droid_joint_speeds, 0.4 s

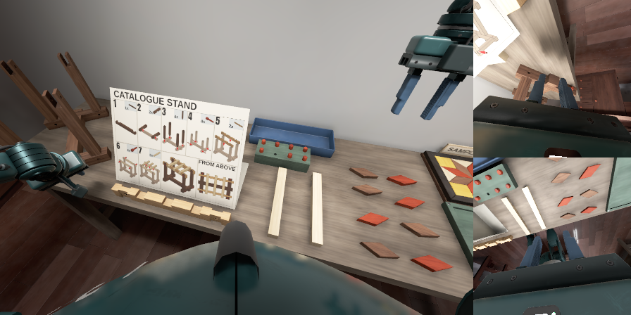R joints 124 57 -115 86 -62 106 47, 435 -348 1128, -24 9 -97, -34 -94 0, 43. L joints 86 80 -113 108 41 -58 -87, 457 484 885, 45 35 -82, -67 74 -4, 27. Torso joints 425. Base. Head 0 48. Camera 108 0 1351, 67 0 -74, 0 -100 0

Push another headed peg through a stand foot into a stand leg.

[0.00, 0.00, 0.00, 0.00, 0.00, 0.00, 0.00, 0.61, 0.14, -0.33, 0.05, 0.39, 0.27, -0.52, 1.21, 0.75, 0.000, 0.000, 0.000, 0.000, 0.00, 0.00]
